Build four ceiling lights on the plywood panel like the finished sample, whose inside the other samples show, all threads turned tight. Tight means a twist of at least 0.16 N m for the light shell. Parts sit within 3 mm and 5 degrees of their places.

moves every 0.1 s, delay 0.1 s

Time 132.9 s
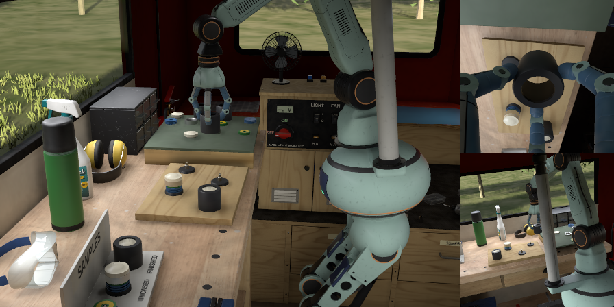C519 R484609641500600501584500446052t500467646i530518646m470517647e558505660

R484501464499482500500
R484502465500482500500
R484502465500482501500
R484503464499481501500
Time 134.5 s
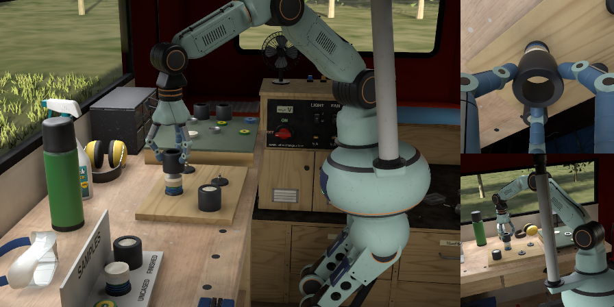C519 R462620593501600500596499529052t500467646i530517646m471517647e533529635

hold
R499503500
R499506500
R499508499
R500510499
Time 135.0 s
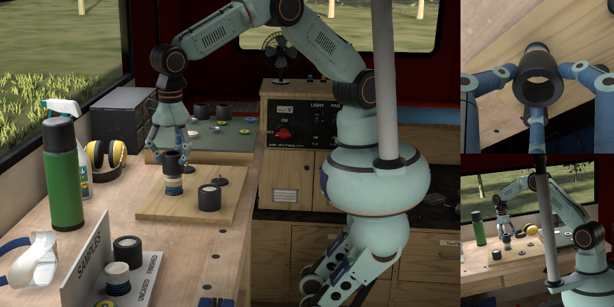C519 R462621593501600500596499529052t500467646i530517646m471517647e532530634

R500511500
R500511500
R500514500500499501500
R500517500
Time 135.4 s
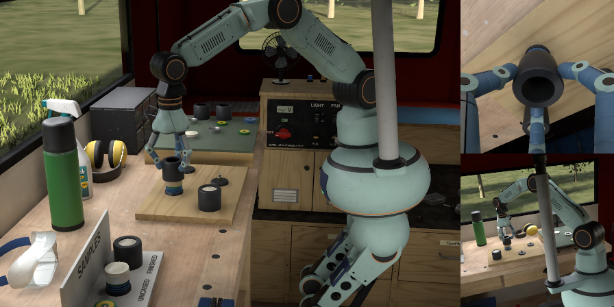C519 R462626593501600500596499529052t500467646i530517646m471517647e531532634

R500516500500500500500
R500514500
R500510500
R500506500
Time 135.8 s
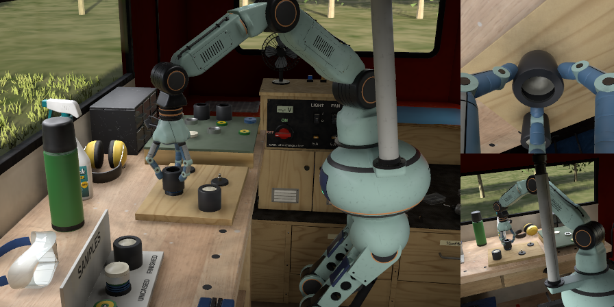C519 R462633593500600500596500529052t500467646i530517646m471517647e529534633

hold
hold
R500501500500523500500
R500501500500546500500
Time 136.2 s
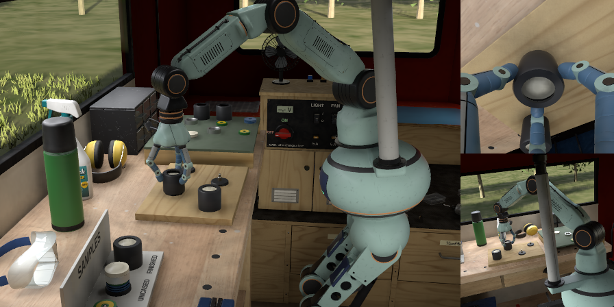C519 R462634593500600500596500529052t500467646i530518646m471517647e529534633

R500501500500553500500
R500501500500555500500
R500501500500555501500
R500501499500555501500i484492495
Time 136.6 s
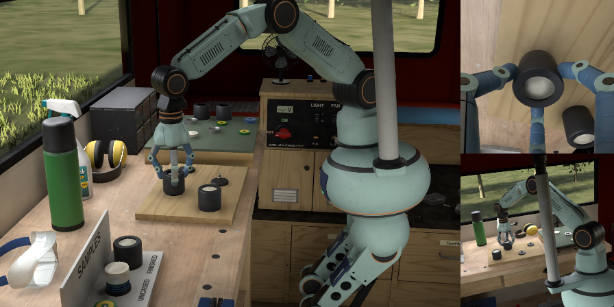C519 R462634593500600500590500456052t500467646i530517646m471517646e529534633

R500501499500554500500
R500501499500554500500
R500501499500555500500
R500501499500554501500
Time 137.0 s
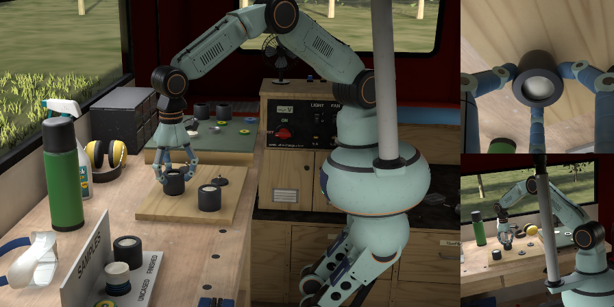C519 R462635593500600500527500404052t500466646i530517646m471517646e529534633

R500501499500555501500
R500500499499554501500
R500500499499555500500
R499500499500554500500
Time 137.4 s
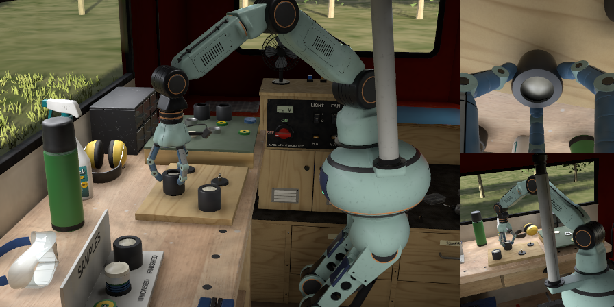C519 R462635593500600500448500415052t500466646i530517646m471516646e529534633

R499500499500555501500
R500500499500554501500
R500500499500555500500
R499500499500555500500
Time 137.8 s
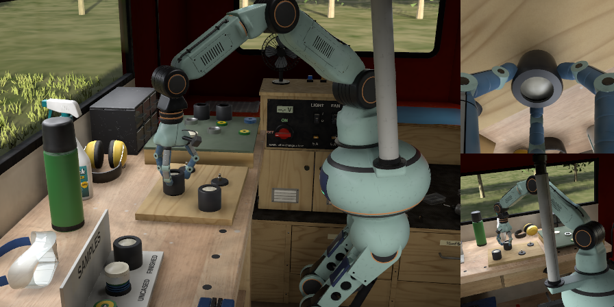C519 R462635593500600500402500480052t500466646i529517646m470516647e529534633

R499500499500554501500
R499500499500555501500
R499500499500555501500
R499500499500554501500
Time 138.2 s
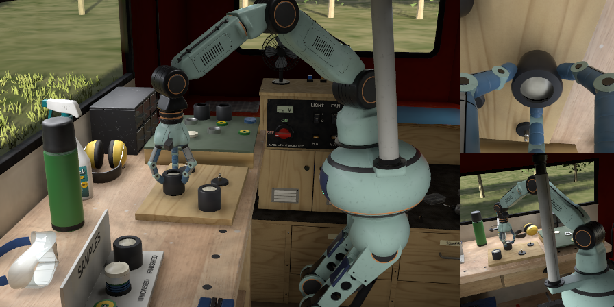C519 R462635593500600500420500560052t500466646i529517646m470516647e529534633

R499500499500555501500
R499500499500554500500
R499500499500555500500
R499500499500555501500
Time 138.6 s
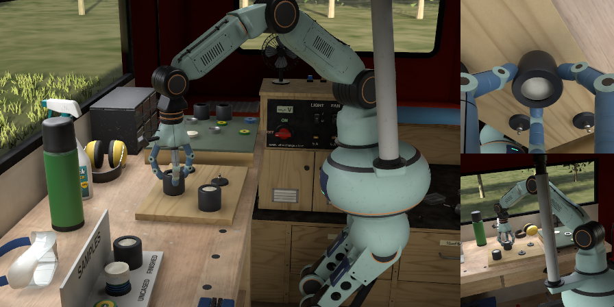C519 R462635593500600500489500599052t500466646i529518646m470516647e529534633

R499500499500555501500
R499500499500551500500t500509498i490493497m513492496
R499500499500532500500t500503499i496497499m504497499
Rt500499500i500501500m499500500
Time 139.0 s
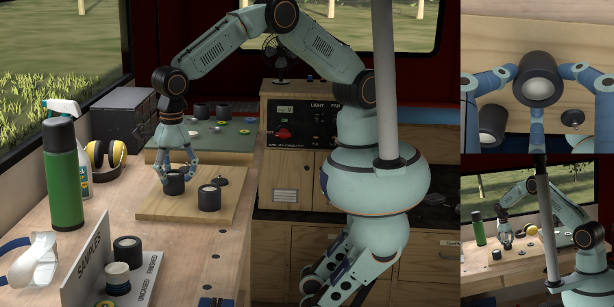C519 R462635593500600500565500576052t500467646i529518646m470517647e529534633

Rt500496500i502501500m497501500
R500500500500500500500t500495500i503502500m496501500
R500500500m497501500
hold
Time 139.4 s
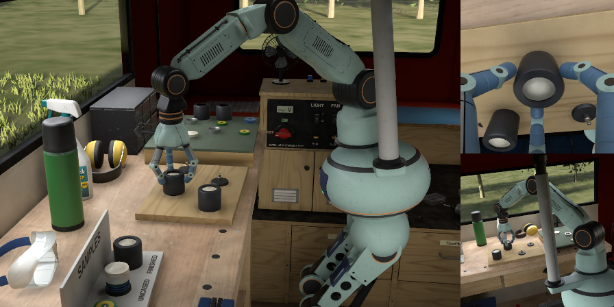C519 R462635593500600500572500570059t500463646i532520647m467519647e529534633

Rt500499500i501500500
R500500500500496500500t500499500i501500500
R500500500500477500500m500501500
R500500500500456500500
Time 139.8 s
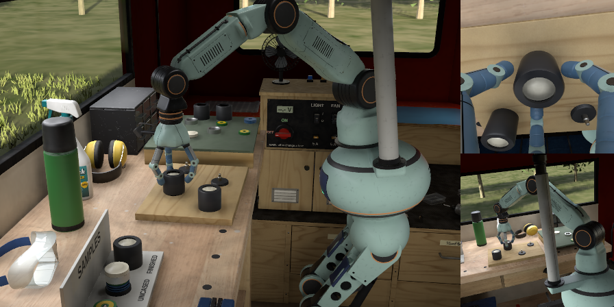C519 R462635593500600500566500575063t500461646i534520647m465519647e529534633

R500500500500447500500
R500500500500446500500
R500500500500445499500
R500500500500446499500
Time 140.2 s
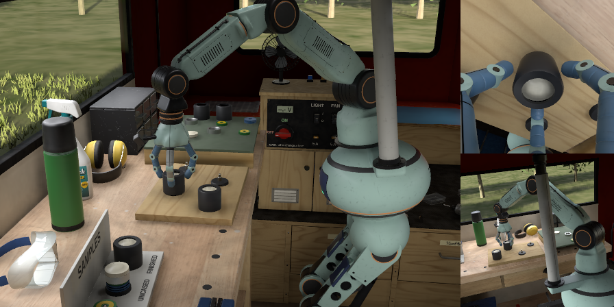C519 R462635593500600500494500600063t500461646i534520647m466520647e529534633

R500500500500445500500
R500500500500445500500
R500500500500445500500
R500500500500446499500
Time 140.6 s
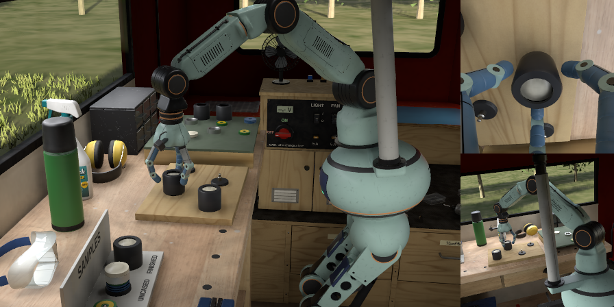C519 R462635593500600500422500562063t500461646i534520647m466520647e529534633

R500500500500445499500
R500500500500445500500
R500500501500445500500
R500500500500446500500
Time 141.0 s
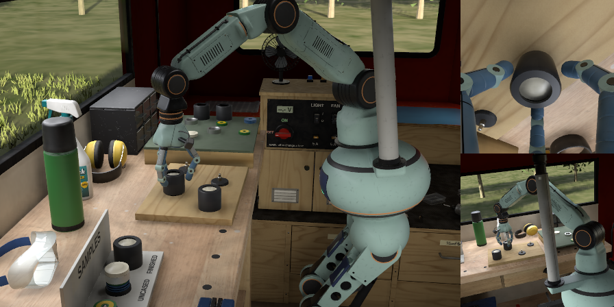C519 R462635593500600500401500483063t500461646i534520647m466520647e529534633

R500500500500446499500
R500500500500445499500
R500500500500446500500
R500500500500446500500
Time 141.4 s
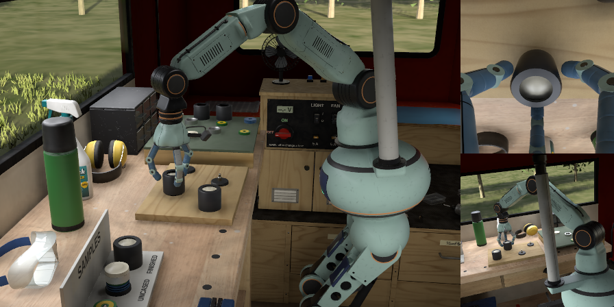C519 R462635593500600500445500416063t500461646i534520647m466520647e529534633

R500500500500445500500
R500500500500445500500
R500500500500445500500
R500500500500445500500
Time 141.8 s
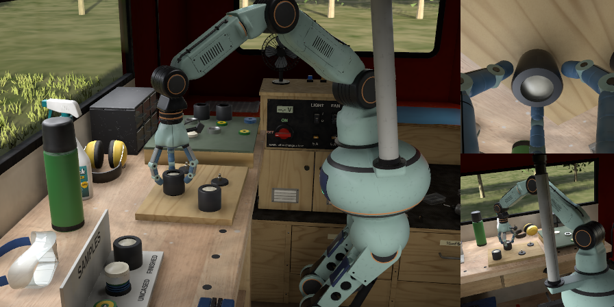C519 R462635593500600500525499403063t500461646i534520647m466520647e529534633

R500500500501445500500
R500500500501445500500
R500500499500445500500
R500500500500445499500t500504501i496497500m505497500
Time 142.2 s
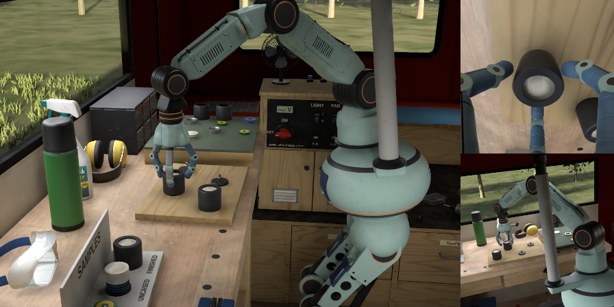C519 R462635593500600500589500454063t500461646i534520647m466520647e529534633

R500500500500445499500
R500500500500449500500t500505500i496497500
R501501500500468500500t500506500i500499500m505497500
R501501501t500506500m501500500
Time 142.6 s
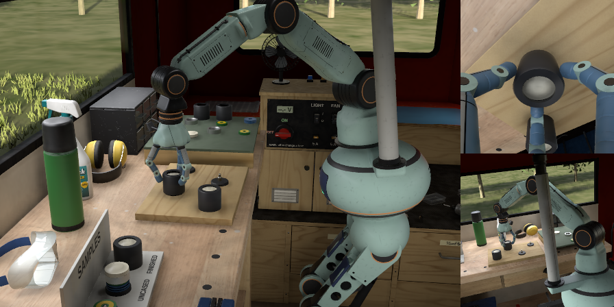C519 R462635593500600500596500527056t500465647i531520647m469517647e529534633

Rt500502499i497497499m503499499
R501501501500500500500t500507497i490493497m509495497
Rt500511496i484490495m516492494
Rt500513496i484491495m517492494
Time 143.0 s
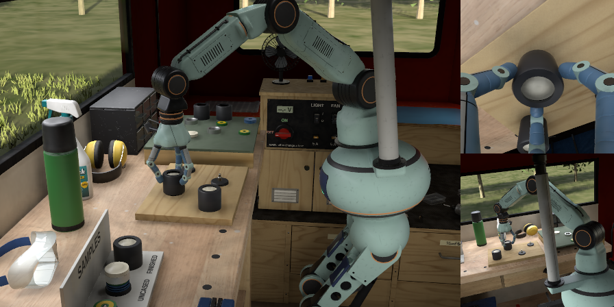C519 R462635593500600500595500532053t500466647i530518646m471516646e529534633

R500500500500504500500
R500500500500523500500m515493495
R500500500500544500500t500513496
R500500500500553500500
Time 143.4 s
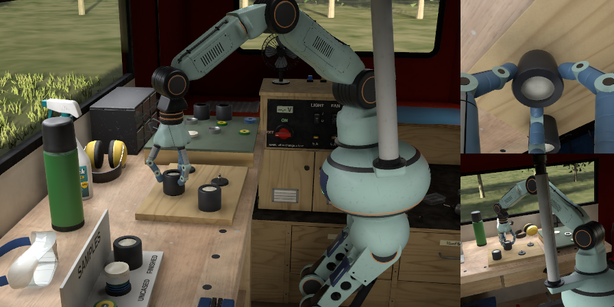C519 R462635593500600500600500508052t500466646i530518646m471516646e529534633

R500500500500555501500
R500500500500555501500
R501500500500555500500
R501500500500555500500
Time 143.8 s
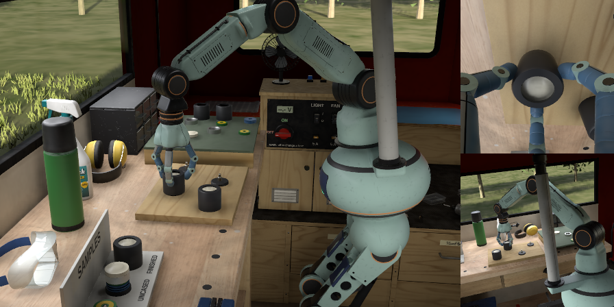C519 R462635593500600500574500433052t500466646i530518646m471516646e529534633

R501500500500556500500
R501500500500555500500
R501500500500554501500
R501500499500555501500
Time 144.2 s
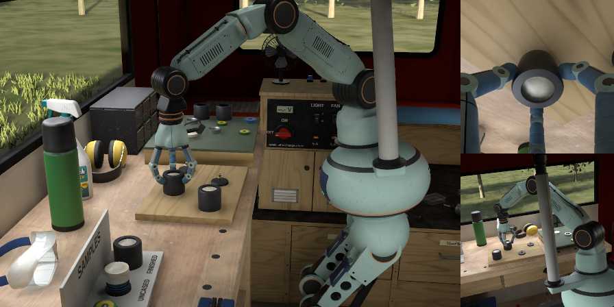C519 R462635593500600500499500400052t500466646i530518646m471516646e529534633

R501500499500555500500
R501500499500556500500
R501500499500556501500
R501499499500555501500
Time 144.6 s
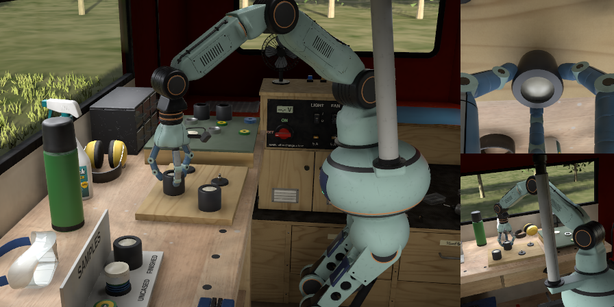C519 R462635593500600500425500434052t500466646i529518646m471516646e529534633

R500499499500554500500
R500499499500554500500
R500499499500555501500
R500499499500555501500
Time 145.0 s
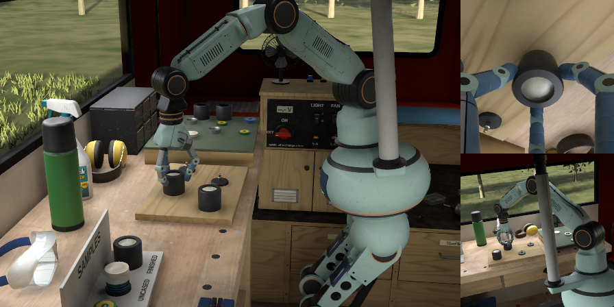C519 R462635593501600500400501500052t500466646i529518646m471516647e529534633

R500499499500556501500
R500499499500555500500
R500499499500554500500
R499499499500555501500
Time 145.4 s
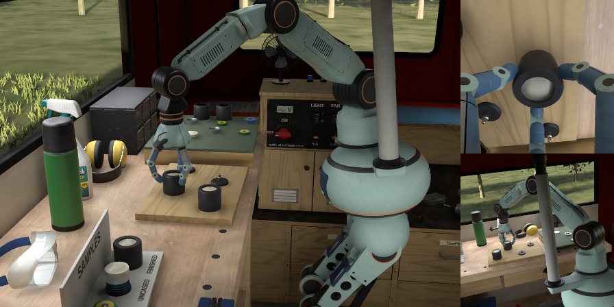C519 R462635593501600500441500581052t500467646i529519646m471516647e529534633

R500499499500555501500
R500499500500555500500i486490495m516491494
R499499500500554500500
R499499500500555501500
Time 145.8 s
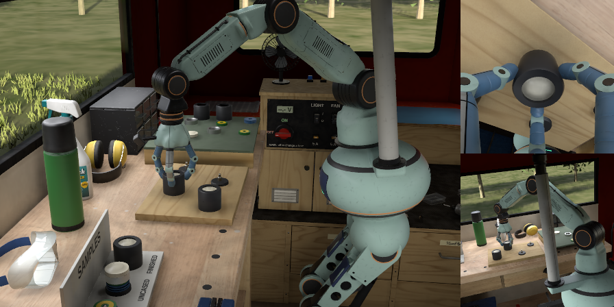C519 R462635593501600500520500598052t500467646i530519646m471516647e529534633

R500499500500551501500t500509497i489492496m512493496
R500499500500532500500t500503499i496497499m504498499
R500499500500511500500t500499500i501501500m499501500
Rt500497500i502502500m497502500
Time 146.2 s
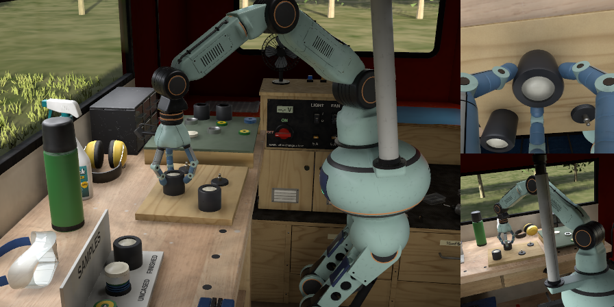C519 R462635593500600500571500570053t500466646i531519647m471517647e529534633

Rt500495500i504503500m496502500
Ri503502500
Ri502500500m497502500
Rm498501500
R500500500500496500500
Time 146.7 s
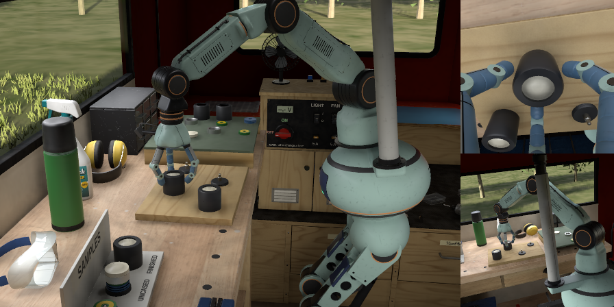C519 R462635593500600500572500570063t500461646i534521647m467519647e529534633

R500500500500477500500t500499500
R500500500500456499500
R500500500500447499500
R500500500500445500500
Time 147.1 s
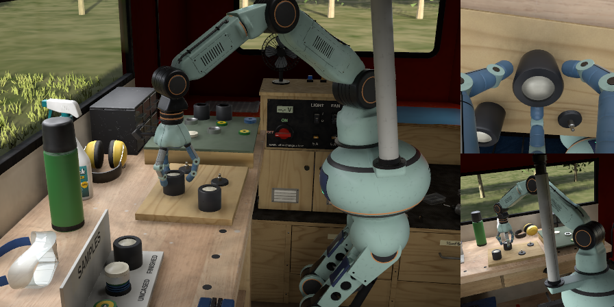C519 R462635593500600500544500590064t500460646i535520647m466520647e529534633

R500500500500445500500
R500500500500445500500
R500500500500445499500
R500500500500445499500
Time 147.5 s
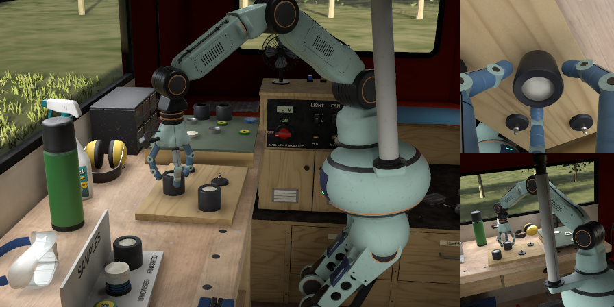C519 R462635593500600500463500593064t500460646i535520647m466520647e529534633

R500500500500445500500
R500500501500446500500
R500500500500445499500
R500500500500445499500
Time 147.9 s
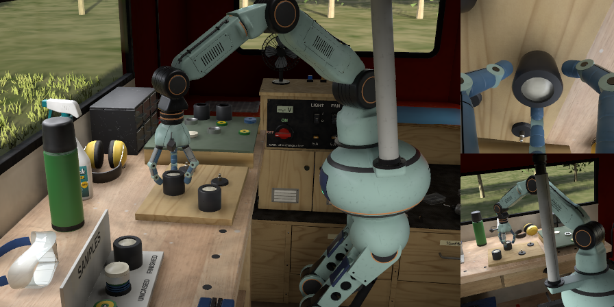C519 R462635593500600500406500535064t500460646i535520647m466520647e529534633

R500500500500445500500
R500500500500446500500
R500500500500446500500
R500500500500445499500
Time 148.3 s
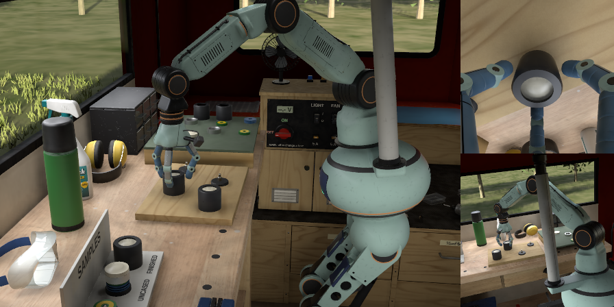C519 R462635593500600500411500454064t500460646i535520647m466520647e529534633

R500500500500444499500
R500500500500445500500
R500500500500445500500
R500500500500446500500
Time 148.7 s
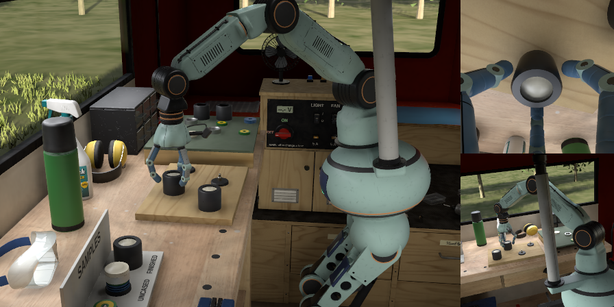C519 R462635593500600500474500403064t500460646i535520647m466520647e529534633

R500500500500446500500
R500500500500445500500
R500500500500445500500
R500500500501445500500
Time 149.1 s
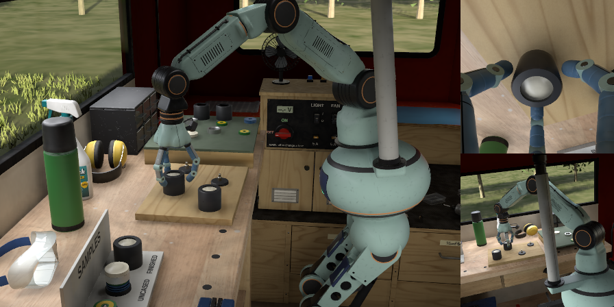C519 R462635593500600500554500416064t500460646i535520647m466520647e529534633

R500500500501446500500
R500500499500445499500t500505500i496497500m505498500
R500500500500445499500
R500500500500449500500i496497500m505497500
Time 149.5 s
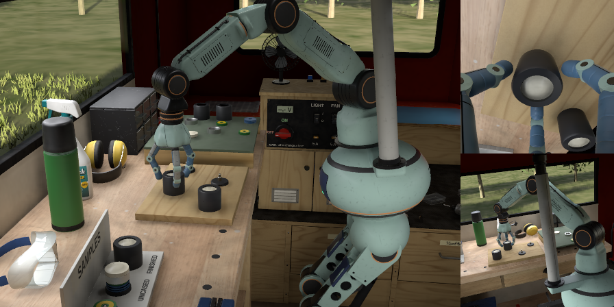C519 R462635593500600500598500483063t500461646i534520647m466519647e529534633

R500501500500468500500t500504500i496497500m504497500
R500502500500488500500t500501500i499499500m501499500
Rt500505499i493496498m507497498
Rt500510497i487492495m513493495
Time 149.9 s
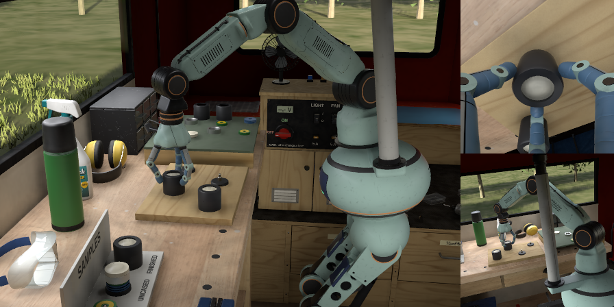C519 R462635593500600500595500532055t500465647i531518647m470517647e529534633

Rt500513496i484490494m516491494
hold
R500501500500504500500i486491495m515492495
R500501500500523500500
R500500500500544500500
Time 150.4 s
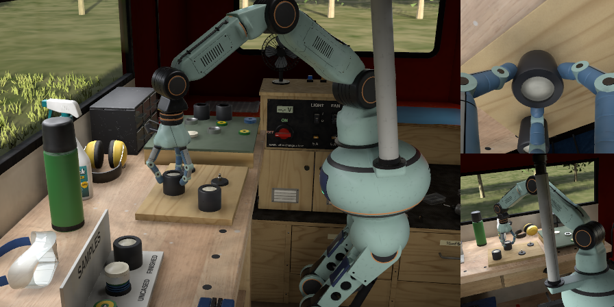C519 R462635593500600500595500530052t500466646i530517646m471517646e529534633

R500500500500553500500
R500501500500555500500
R500500500500554501500
R500500500500554501500
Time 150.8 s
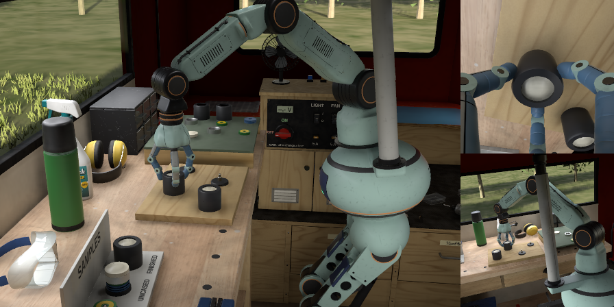C519 R462635593500600500590500457052t500466646i530517646m472517646e529534633

R501500500500555500500
R501500500500555500500
R500500500500555500500
R501500500500554500500
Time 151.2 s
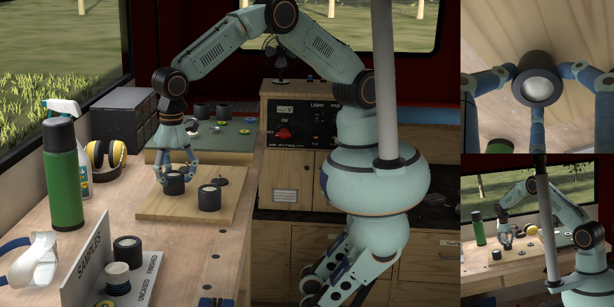C519 R462636593500600500539500408052t500466646i530517646m471517646e529534633

R501500500500554500500m514491495
R501500499500554501500
R501500499500555501500
R501500499500555500500
